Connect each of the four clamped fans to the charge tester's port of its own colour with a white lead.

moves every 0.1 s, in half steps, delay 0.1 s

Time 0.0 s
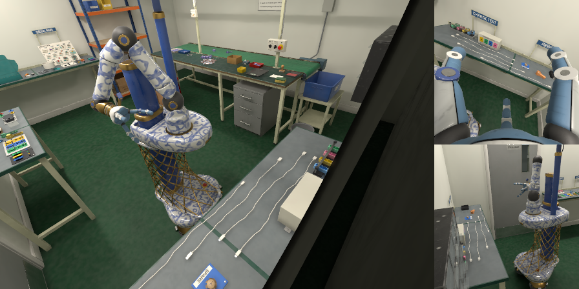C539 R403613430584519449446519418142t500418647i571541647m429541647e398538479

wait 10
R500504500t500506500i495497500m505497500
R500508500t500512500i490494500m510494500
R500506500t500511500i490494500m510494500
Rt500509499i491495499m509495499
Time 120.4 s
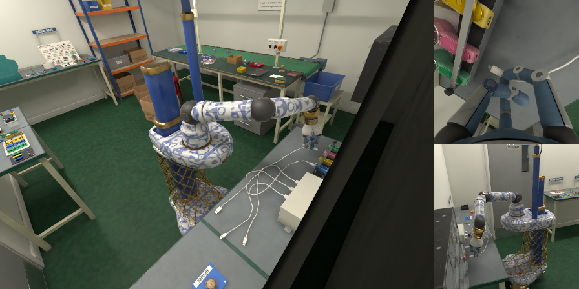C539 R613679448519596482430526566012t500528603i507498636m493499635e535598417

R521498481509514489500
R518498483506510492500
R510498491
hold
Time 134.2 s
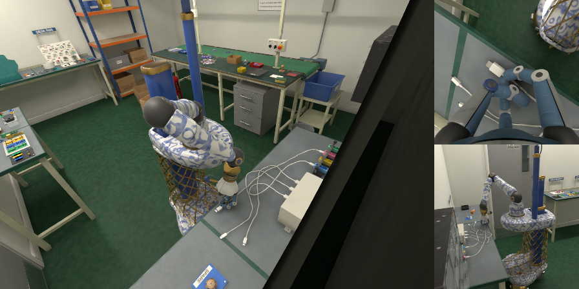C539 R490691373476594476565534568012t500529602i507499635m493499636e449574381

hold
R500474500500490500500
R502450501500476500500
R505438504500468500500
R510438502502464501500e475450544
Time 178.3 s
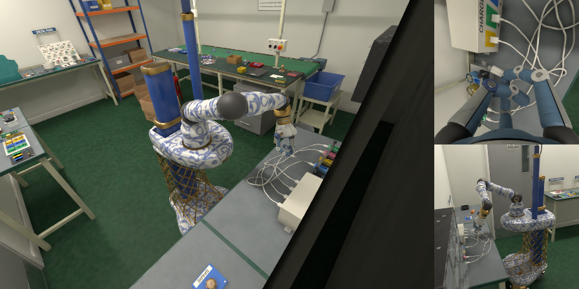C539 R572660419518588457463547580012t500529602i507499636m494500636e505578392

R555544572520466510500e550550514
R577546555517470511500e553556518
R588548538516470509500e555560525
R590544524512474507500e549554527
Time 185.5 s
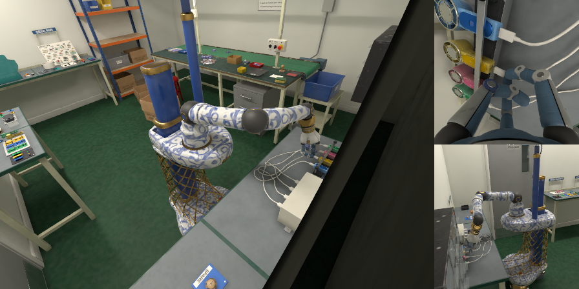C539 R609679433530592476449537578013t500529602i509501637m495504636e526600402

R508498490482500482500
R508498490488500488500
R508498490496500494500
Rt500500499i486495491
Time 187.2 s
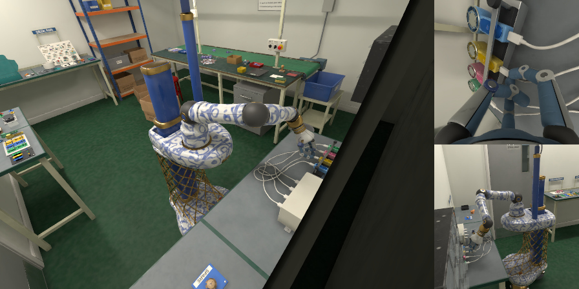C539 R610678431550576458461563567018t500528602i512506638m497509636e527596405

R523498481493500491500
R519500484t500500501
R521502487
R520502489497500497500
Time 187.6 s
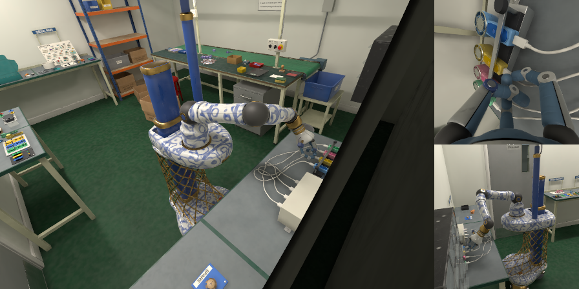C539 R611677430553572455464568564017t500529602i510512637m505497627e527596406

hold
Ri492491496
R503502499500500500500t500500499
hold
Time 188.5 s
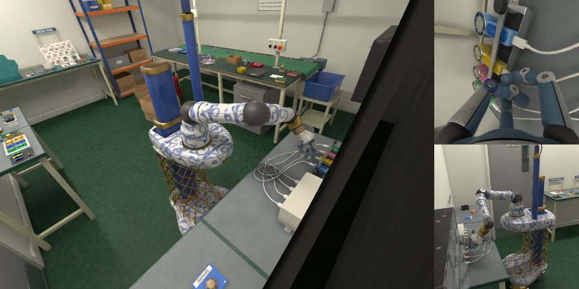C539 R611677430553572454464568564017t500529602i509510637m506497627e527595406

Ri510504498m482510514
Ri512503499m481511513
R500500500i512503507m480512511
Rt500500499i504500506m480514509
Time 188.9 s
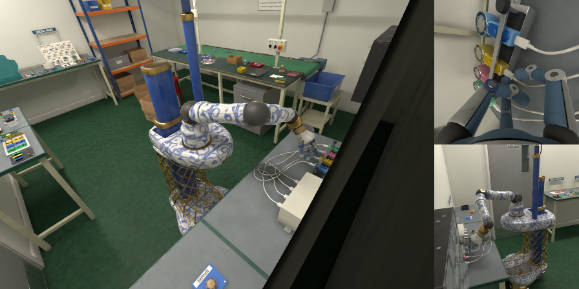C539 R611677429553571454464568564026t500528603i520514636m491503640e527596406

Ri500500505m481516508
Ri499499504m489508503
Ri500499504m499500500
Rt500500501m504496499
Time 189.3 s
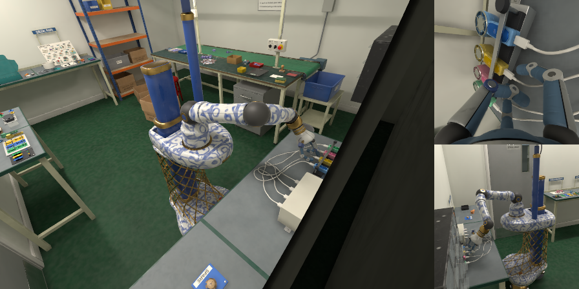C539 R612677430553571454464568564044t500529602i523515644m472518648e528596406

Ri500499502m505496498
hold
hold
R484492517502500510500m501499500
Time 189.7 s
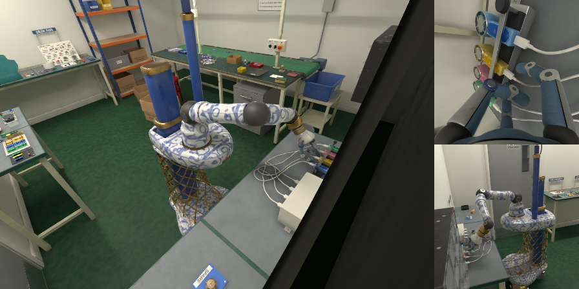C539 R612677430553571454464568564040t500529602i524514646m476514647e527596406

R468486536503498519500
R458490550504496528500
R456498553506498533500
R461504547506498528500
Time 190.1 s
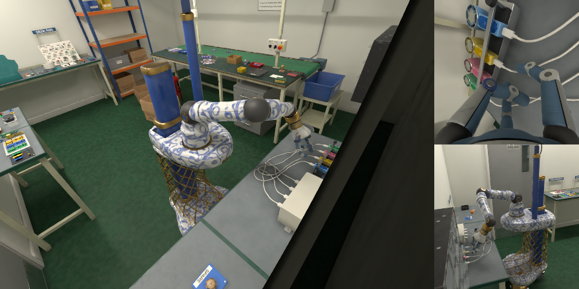C539 R605675437543579457453560565039t500529602i523514646m477513647e528593408

R472508536503498519500
R483506519502500510500
hold
hold
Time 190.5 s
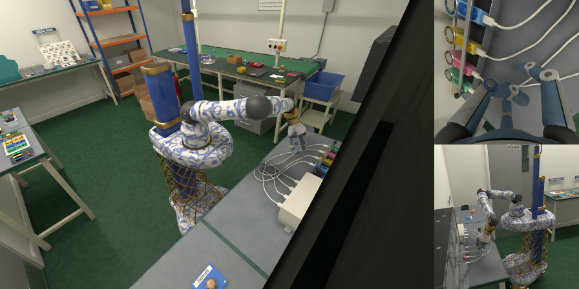C539 R599677444534585459447553566039t500529603i523514646m477513647e530592412

hold
R507496494500484500500
R512494487500470500500e480498470
R513496484500464500500
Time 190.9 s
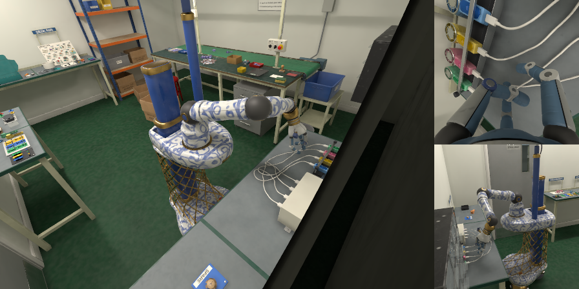C539 R601676442537585462440553560039t500529603i523514646m477513647e528592409

R512500486500464500500
R512504487501462498500
R509506489501464498500
R509508489501464498500
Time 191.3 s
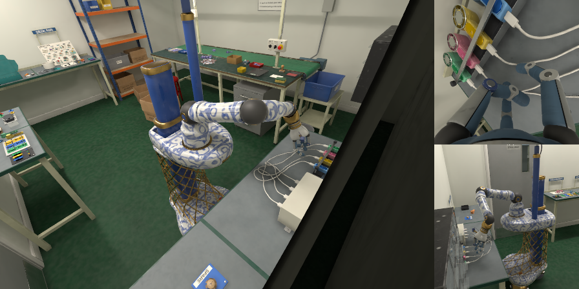C539 R603677440545585472428553544039t500529603i523514646m477513647e524592404

R509512489500464500500
R507516488500464500500
R506516490503466499500
R505510493503478499500
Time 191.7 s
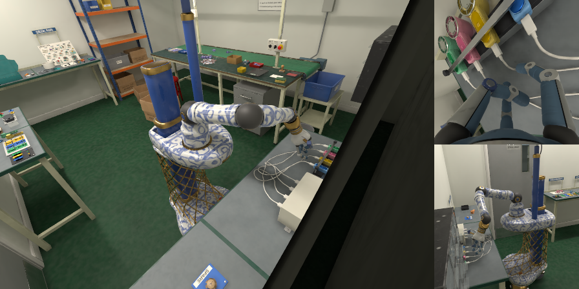C539 R605680438551585484419553524039t500529603i523514646m477513647e520592398

hold
hold
hold
Ri492495500m509495500
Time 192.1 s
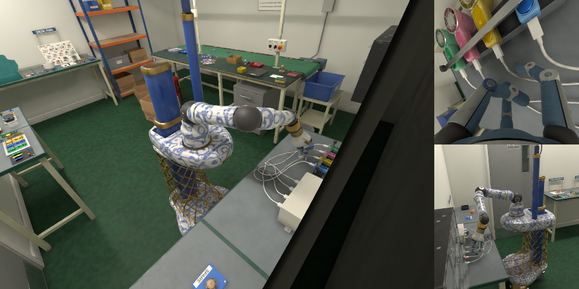C539 R605681438552585489417553519039t500529602i523514646m477513647e518593395

Ri490494502m510494502
Ri490494501m510494501
Ri489493499m510494499
hold
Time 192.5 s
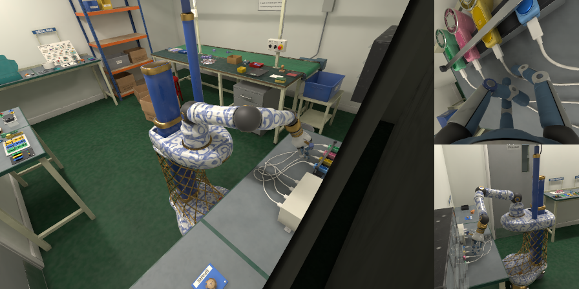C539 R605681438552585488417553519022t500528603i513507648m488507648e518593395

hold
hold
hold
Ri499500500
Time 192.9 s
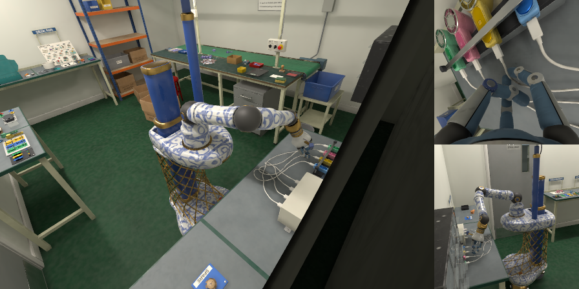C539 R605681438552585488417553519015t500528603i508504647m492504647e518593395

hold
Rt500500499
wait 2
R503502499t500500501e502512496
R504506495e504512500
R505510493e503510499
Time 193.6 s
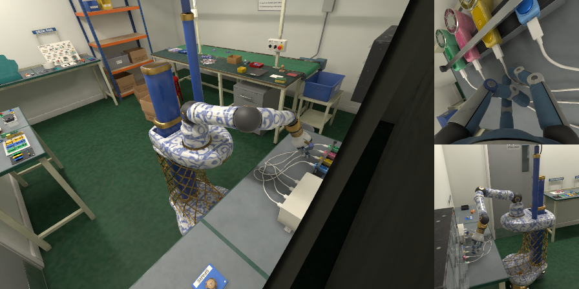C539 R606681438552585488417553519015t500529602i508505647m492504647e518594395

R506510496
R507508494
R505508493
R505508493t500500499
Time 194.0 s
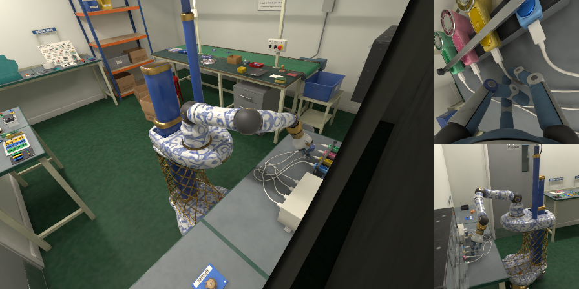C539 R607683436552585488417553519015t500528603i508504647m492504647e518596395

R506508496
R505508498
R503508499
R501510498
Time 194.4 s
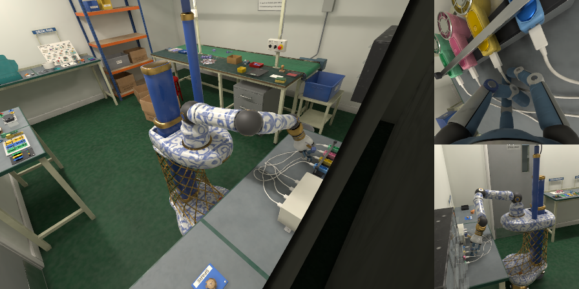C539 R608685435552585488417553519015t500529602i508504647m492504647e519597395

R500512500t500500501
R500510500
R500508500
R498506499
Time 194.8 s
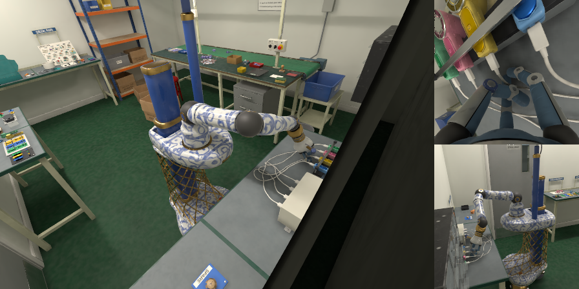C539 R608687435552585488417553519015t500529603i508504647m492504647e519599395

R498506499
R500506500t500500499
R500500500i499500500
Rm501500500
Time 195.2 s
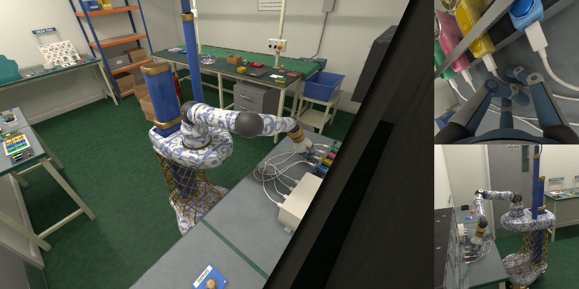C539 R608688435552585488417553519014t500529602i507503647m492504647e520599395

Ri499501500
Rt500500501
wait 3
R500498500
R500498500500502500500
Rt500499500
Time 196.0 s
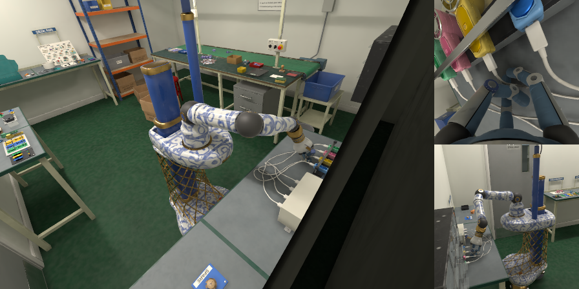C539 R608688435552585488417553519014t500529602i507504647m492504647e519599395

Rt500499499
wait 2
Rt500500501
R500500500498498499500t500500502
R495502502
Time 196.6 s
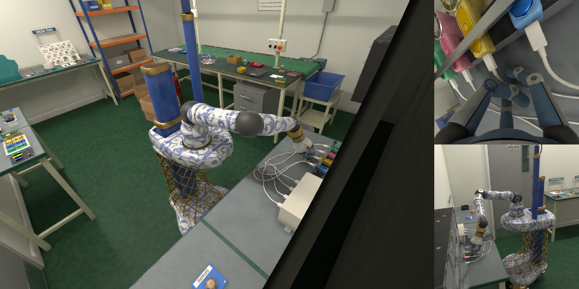C539 R608688435552585488418553519014t500528601i507504647m492504647e520599395

R486502507
R481500509
R478500512
R478502512t500500499
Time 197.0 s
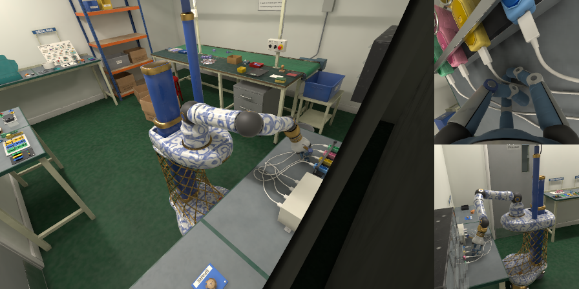C539 R605688437552584488418553519014t500528603i507504647m493504647e519598395

R476502512
R476502512t500500499i500501500
R476502512m501501500
R483502510t500500501i500503500m501502500
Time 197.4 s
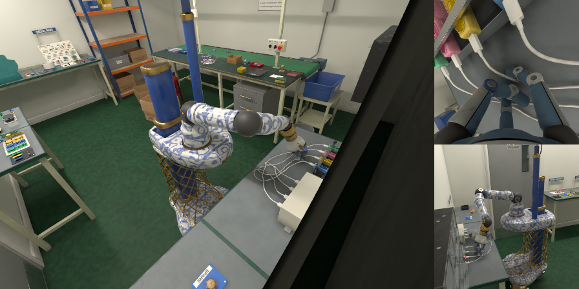C539 R600688439552584488418554519013t500528602i507503646m493503647e518597394

R491500505i499504500m501504500
R497500501i499505500m501505500
Ri498505501
Rm500504501
R500496500
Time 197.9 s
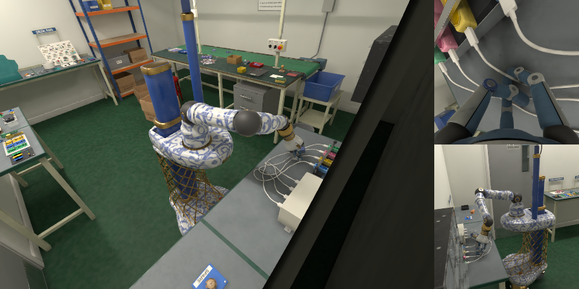C539 R598688440552584488418554519014t500528603i507505646m493505646e518597394

R500488500
R500480500t500500499i500498500m500498500
R501476498
R501482498
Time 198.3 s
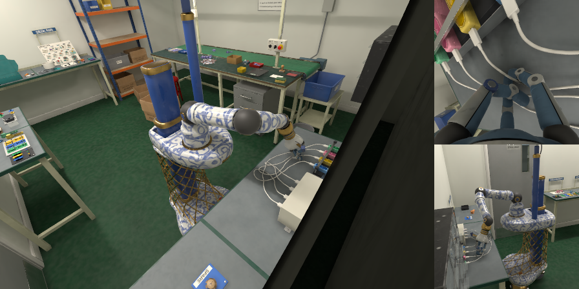C539 R598685440552585488418553519016t500528602i507506647m492506647e517594394

hold
Rt500500501
Rt500496508i497498496m503498496
R504504500501500507500t500469528i498499485m502499485
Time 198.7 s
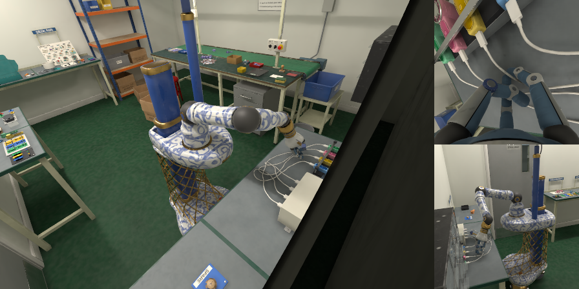C539 R598683440552585488418553519014t500528602i507504647m492504647e517593394

R512510498505500515500t500460528i504503486m497502486
R513514499505500524500t500463520i509506490m491506490
R509514499507500529500t500473510i511508496m490508496
R504510502507500525500t500484506
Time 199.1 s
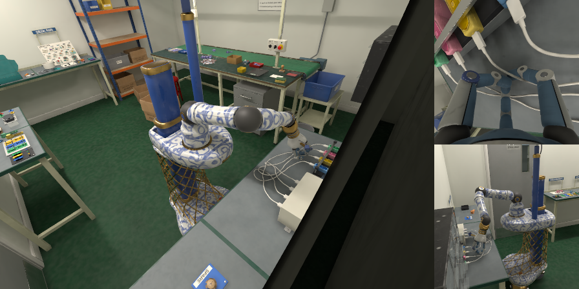C539 R600686440543590490413545520004t500494628i511505634m489505634e519594396

Rt500494501
Rt500499499
hold
Rt500500501
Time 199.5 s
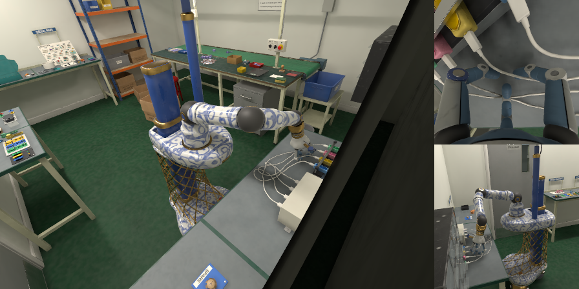C539 R600687440533594492408534521026t500479633i518510632m482510632e521596398

Rt500512507
R500500500t500518500
Rt500525488
Rt500527481
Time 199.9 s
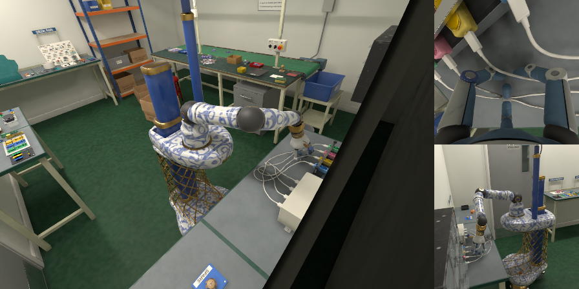C539 R600687440533594492409534521016t500493636i518510632m482510632e521596398

Rt500524479
Rt500520478
Rt500514483
hold
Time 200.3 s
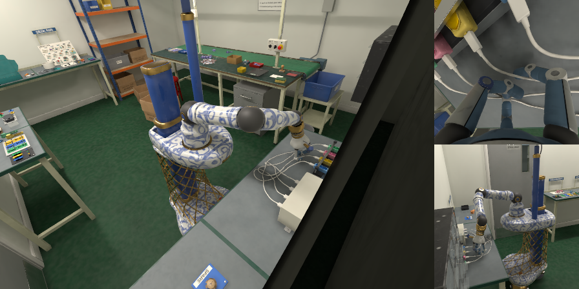C539 R600687440533594492409534521029t500525606i518510632m482510632e521596398

hold
R500486500
R500476500
R500482500
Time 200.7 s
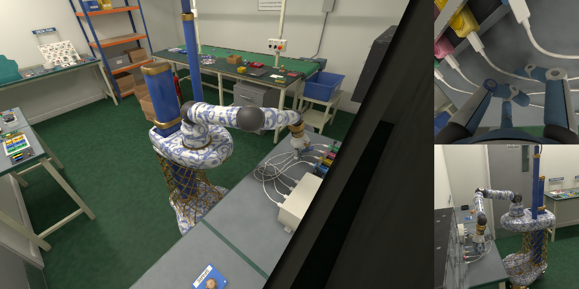C539 R600685440534594492409534521031t500529602i518510632m482510632e521595398

hold
hold
hold
Ri501501506m498501506
hold
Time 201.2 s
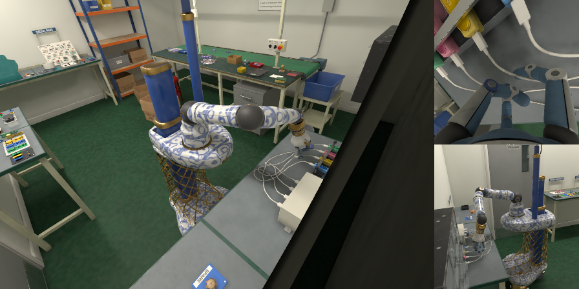C539 R600684440533594492409534521031t500529602i519511633m482510633e520594398

Ri502501506m497502506
Ri505503506m495503506
Ri506503505m495503505
Ri506503505m494503505
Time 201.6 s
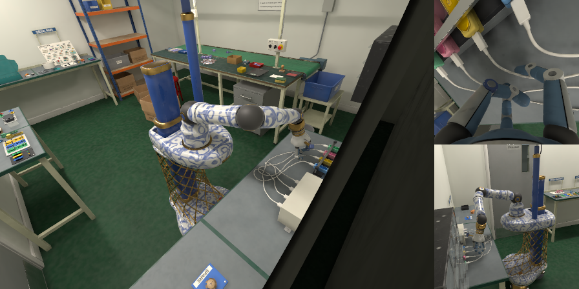C539 R600684440533594492409534521039t500529602i523513642m477513641e520594398

Ri505503504m495503504
Rm496502503
hold
hold
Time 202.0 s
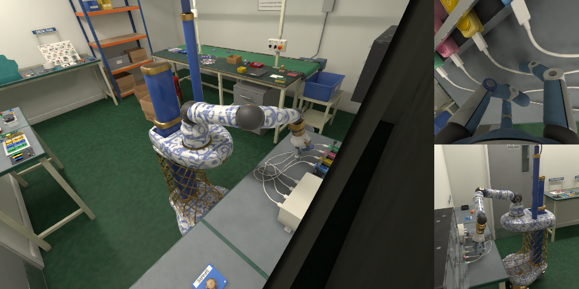C539 R600684440533594492409534521048t500529602i529517646m471517646e520594398

R497476501t500476520i495497486m505497486
R497450503t500448530i500500488m501500488
R491428505498504495500t500444530i507504497m493504497
R488414508496508488500t500453523i514508509m488507509e473446502
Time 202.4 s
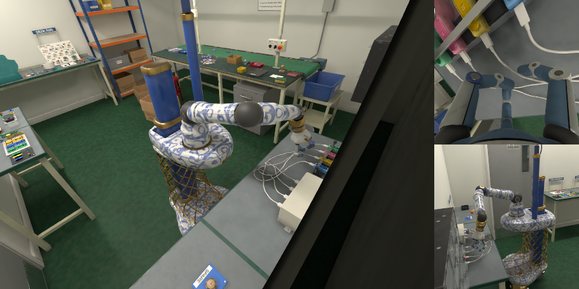C539 R600677440534594492409535522028t500494628i526515636m474515636e519591398

R479408513495514481500t500473514i513507511e466436503
R471410518491518475500t500487507i508505507e468430515
R463420526490520472500i500500502
R457432532489520474500i497498499
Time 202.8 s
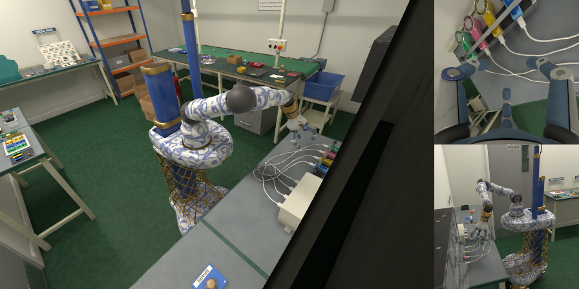C539 R595658443547587483418550529072t500458646i541524647m463521645e513577399

R454442533489518478500
R456454534491514481500i498499499
R461468527493510486500e495470528
R469478522495508491500e499482519
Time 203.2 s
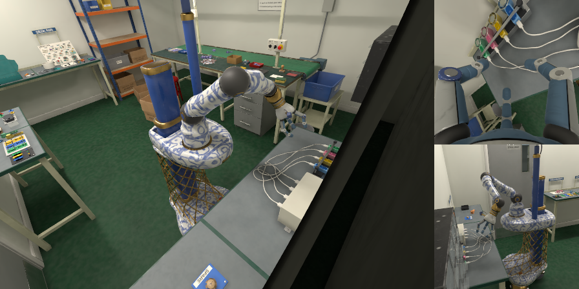C539 R585645451559576471433566534070t500457646i537521646m463521645e508563408

R485490511
hold
R500500500
hold
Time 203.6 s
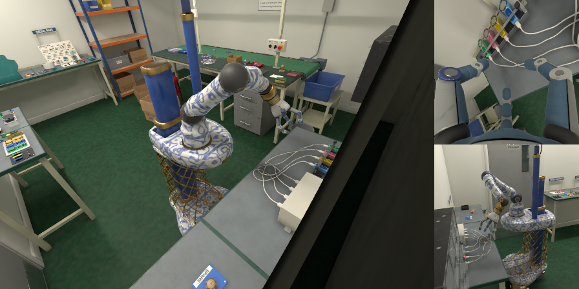C539 R583644452559574469434567535070t500457646i537521646m463521645e508562409

hold
hold
hold
hold
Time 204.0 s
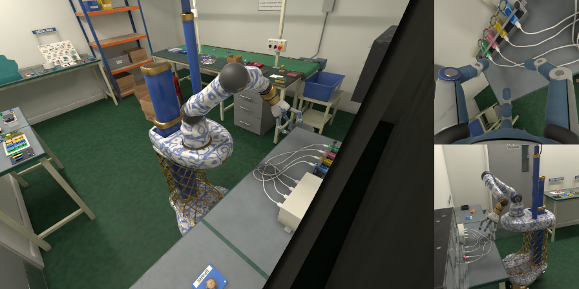C539 R583644452559574469434567535070t500457646i537521646m463521645e508562409

hold
hold
hold
hold
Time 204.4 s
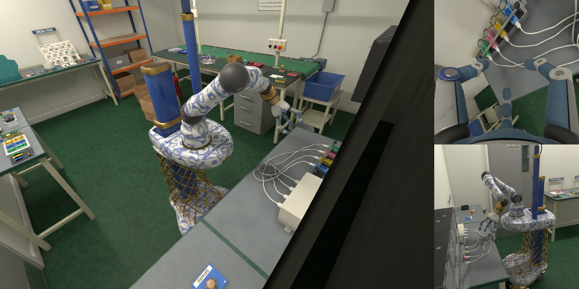C539 R583644452559574469434567535070t500457646i537521646m463521645e508562409

done
